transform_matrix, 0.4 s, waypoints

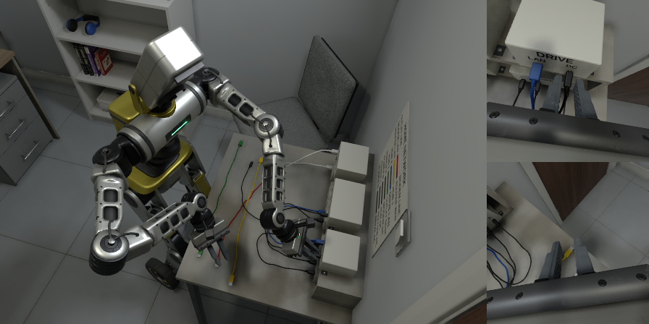R 423 -197 186, 61 -20 -77, -31 -95 -1, 20. L 644 1 157, 67 22 -71, 32 -95 0, 20. Base. Camera 736 -546 1285, -34 51 -79, 82 58 1
right matrix: 0.726 -0.315 0.612 0.423 -0.244 -0.949 -0.199 -0.197 0.643 -0.005 -0.766 0.186; gripper: 0.020
left matrix: 0.670 0.322 0.669 0.644 0.231 -0.947 0.224 0.001 0.706 0.004 -0.708 0.157; gripper: 0.020
base: 0.000 0.000 0.000

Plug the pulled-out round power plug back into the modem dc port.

left matrix: 0.682 0.251 0.687 0.493 0.181 -0.968 0.175 0.030 0.709 0.005 -0.705 0.202
